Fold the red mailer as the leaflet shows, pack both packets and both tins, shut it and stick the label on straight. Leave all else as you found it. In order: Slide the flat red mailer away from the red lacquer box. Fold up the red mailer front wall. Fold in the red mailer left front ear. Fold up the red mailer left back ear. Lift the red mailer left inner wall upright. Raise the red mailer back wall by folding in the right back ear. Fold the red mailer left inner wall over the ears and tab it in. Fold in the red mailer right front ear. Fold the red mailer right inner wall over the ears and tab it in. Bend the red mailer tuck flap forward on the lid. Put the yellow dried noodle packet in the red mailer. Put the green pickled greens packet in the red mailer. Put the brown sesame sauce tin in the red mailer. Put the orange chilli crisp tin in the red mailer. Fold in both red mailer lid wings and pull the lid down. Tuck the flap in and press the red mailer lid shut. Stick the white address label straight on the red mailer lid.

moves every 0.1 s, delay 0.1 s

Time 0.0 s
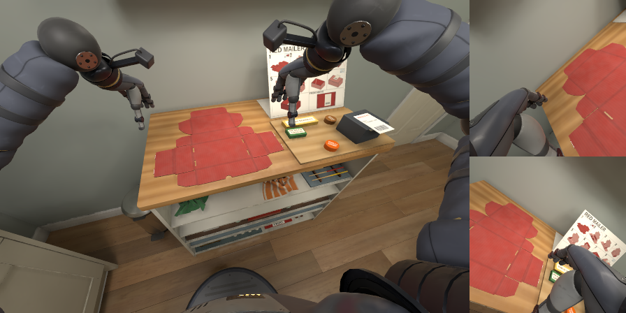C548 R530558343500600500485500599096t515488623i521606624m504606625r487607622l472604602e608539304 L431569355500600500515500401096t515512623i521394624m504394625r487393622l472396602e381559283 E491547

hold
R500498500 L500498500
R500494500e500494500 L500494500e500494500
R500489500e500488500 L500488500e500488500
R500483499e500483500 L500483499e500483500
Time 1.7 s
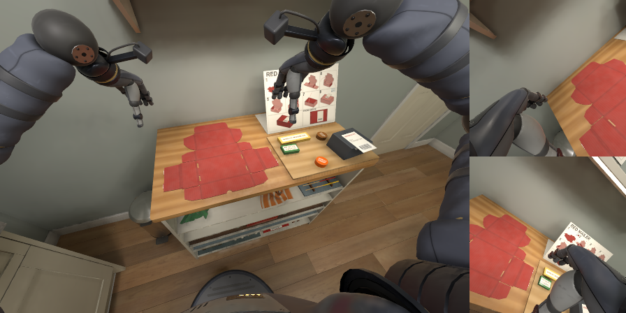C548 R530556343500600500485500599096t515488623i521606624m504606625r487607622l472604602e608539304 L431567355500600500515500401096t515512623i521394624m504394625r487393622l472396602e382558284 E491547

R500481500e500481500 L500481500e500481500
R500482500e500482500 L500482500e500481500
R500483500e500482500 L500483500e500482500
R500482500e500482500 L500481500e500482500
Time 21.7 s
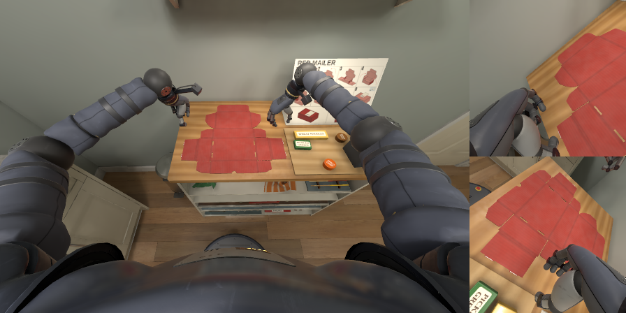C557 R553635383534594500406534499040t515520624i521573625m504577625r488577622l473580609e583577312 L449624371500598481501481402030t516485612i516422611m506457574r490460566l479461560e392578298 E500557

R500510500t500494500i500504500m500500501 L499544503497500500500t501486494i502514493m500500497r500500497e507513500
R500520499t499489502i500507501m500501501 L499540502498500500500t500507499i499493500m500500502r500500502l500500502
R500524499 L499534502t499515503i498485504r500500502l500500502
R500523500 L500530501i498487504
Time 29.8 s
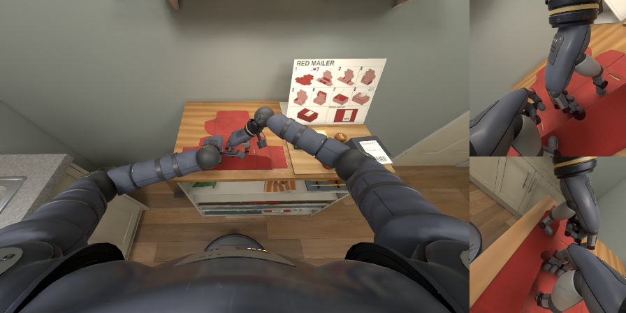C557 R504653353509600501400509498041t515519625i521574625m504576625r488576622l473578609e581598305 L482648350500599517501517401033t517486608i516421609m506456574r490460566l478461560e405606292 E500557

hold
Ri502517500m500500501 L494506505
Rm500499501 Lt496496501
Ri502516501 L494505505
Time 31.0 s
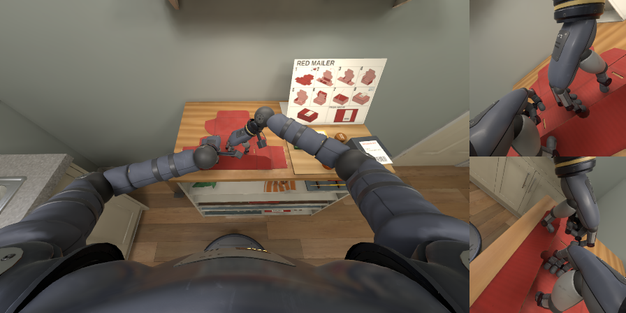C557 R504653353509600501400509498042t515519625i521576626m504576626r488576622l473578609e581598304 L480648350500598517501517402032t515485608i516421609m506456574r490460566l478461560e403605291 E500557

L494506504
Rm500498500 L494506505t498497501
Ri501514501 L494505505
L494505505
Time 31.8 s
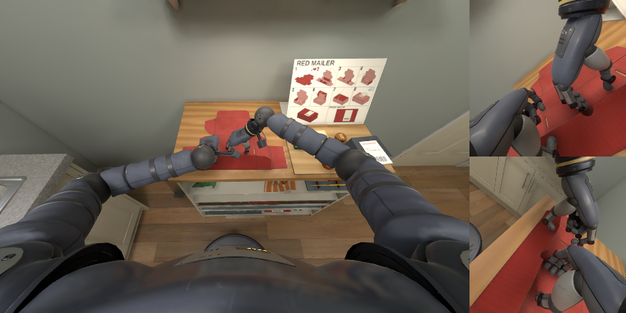C557 R504653353509600501400509499041t515519625i521576626m504574626r488576622l473578609e581598304 L478648350500598517502517402032t515486608i516421609m506456574r490460566l478461560e401605290 E500557

L494506504
Rm501501500
L494505504
Ri500512501
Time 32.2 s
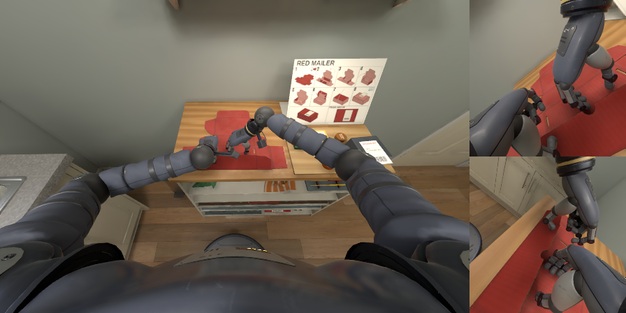C557 R504653353509600501400509499041t515519625i521576625m504574625r488576622l473578609e581598304 L477648350500598517501517402031t516485608i516421609m506456574r490460566l478461560e401605290 E500557

Rm500502500 L495506504
L494506504
Lt498498501
L494505505
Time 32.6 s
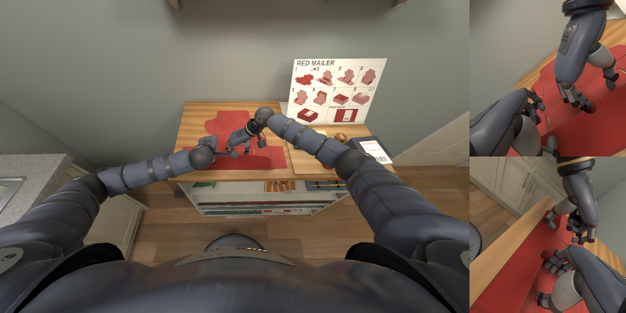C557 R504653353509600501400509499042t515519625i521576625m504575625r488576622l473578609e581598304 L476648350500598517501517402031t516485608i516421609m506456574r490460566l478461560e400604289 E500557

Ri501511502
L495506504
hold
Rm500499500 L496506504
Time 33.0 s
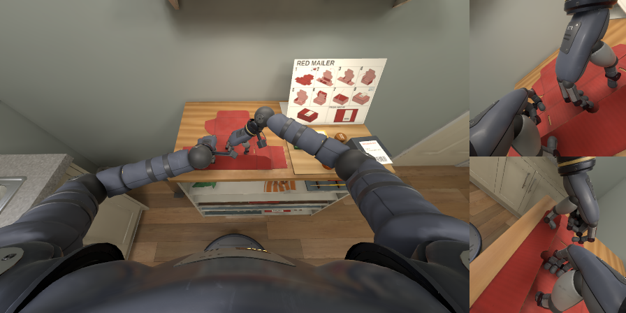C557 R504653353509600501400509499042t515519625i521576626m504576625r488576622l473578609e581598304 L476648350500598517501517402032t516486608i516421609m506456574r490460566l478461560e399604289 E500557

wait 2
L495506504t497497501
hold
Ri500511500 L495506504
L494506504
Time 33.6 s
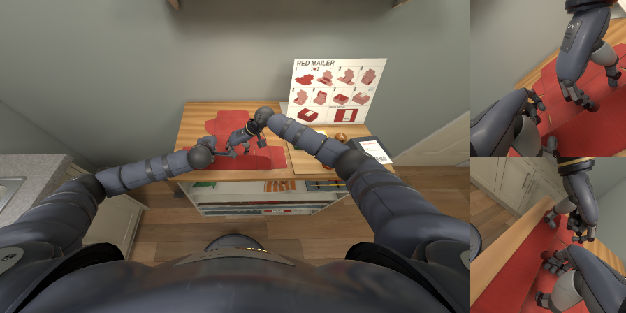C557 R503653353509600501400509499041t515519625i521575626m504575625r488576622l473578609e581598304 L475648350500598517501517402032t516486608i516421609m506456574r490460566l478461560e399604289 E500557

L494506504
L494506504
Ri501511501 L494506504
L494506504t497497500
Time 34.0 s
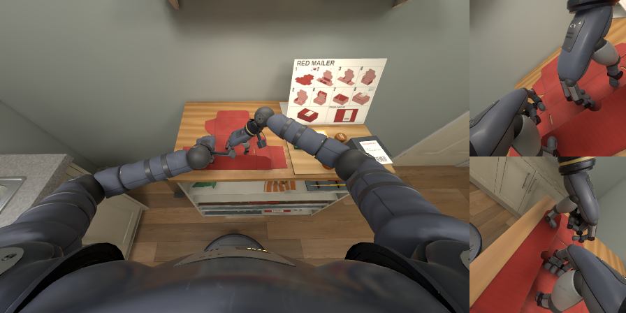C557 R504653353509600501400509499042t515519625i521576625m504575625r488576622l473578609e581598304 L475648350500598517501517402032t516486609i516421609m506456574r490460566l478461560e398604288 E500557

hold
L495505503
Ri501510501 L495500498
L496495491t498497500e494496498
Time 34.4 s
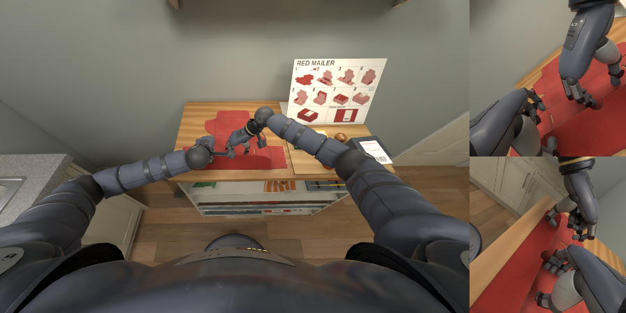C557 R504653353509600501400509499041t515519625i521576625m504575625r488576622l473578609e581598304 L474648350500598517502517402032t515486608i516421609m506456574r490460566l478461560e398604288 E500557

L498494485e494497498
Ri500511502 L499495483t500499500
Rm499501501 L500498484t501499500
L500500486t502500500
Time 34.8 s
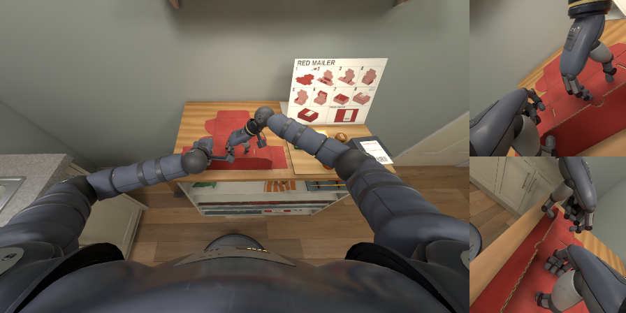C557 R504653353509600501400509499041t515519625i522575625m504574625r488576622l473578609e581598304 L473645343500598518502518402030t513483608i516421609m506456574r490460566l478461560e395603286 E500557

Rm500501500 L500502489
R503514499i500512501 L500504492t502501500
R503507499 L500504494t501502500
R503500498 L500501495
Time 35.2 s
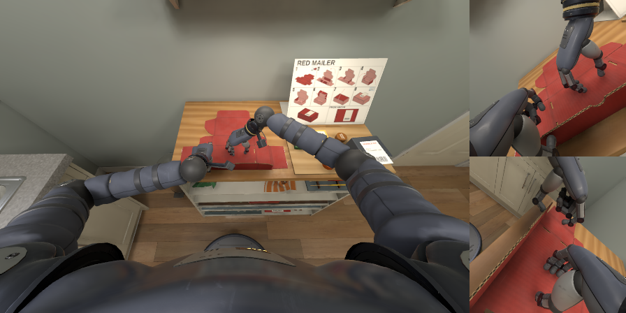C557 R504653353509600500400509499041t515519625i521575626m504575625r488576622l473578609e581598304 L473645337500598518502518402030t515484608i516421609m506456574r490460566l478461560e395604284 E500557

R501495494 L499494495
R500491490i500506500 L497486493
R501491482i500494500 L495484489497500500500
R501496474i500490499 L494486486493500500500
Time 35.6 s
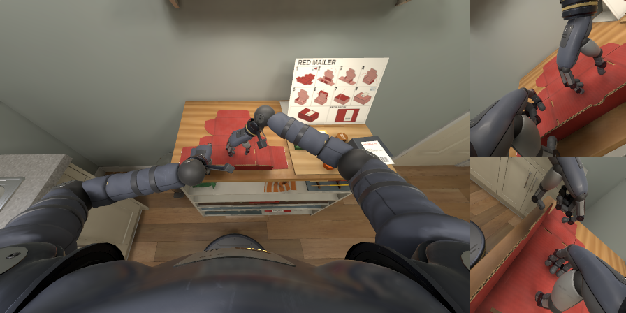C557 R504650349512599500401512499047t515519625i521586626m504576625r488576622l473578609e583597302 L473642333500598517502517402031t516485608i516421609m506456574r490460566l478461560e394603282 E500557

R501501473i500491499 L491490482489500500500e491489501
R501503477 L488494478485500500500e489487500
R500507486 L487495476484500500500
R499510493 L487495476484500500500
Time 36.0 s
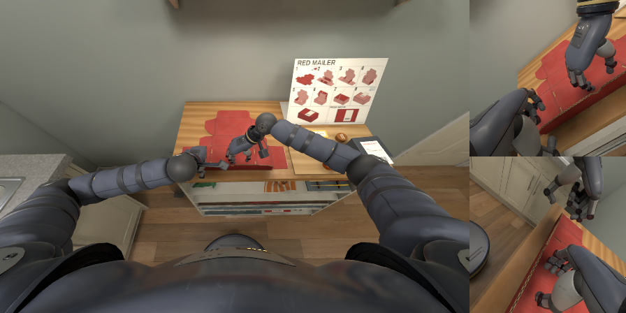C557 R505650339512599500401512499042t515519625i521576626m504576625r488576622l473578609e589599299 L469637325500600501502501400031t516485608i516421609m506456574r490460566l478461560e390599282 E500557

R500510498 L487496476483500500500
R501510500 L487497477484500500500
R501511500 L490501481488501500500
R502514500 L493508486493501500500
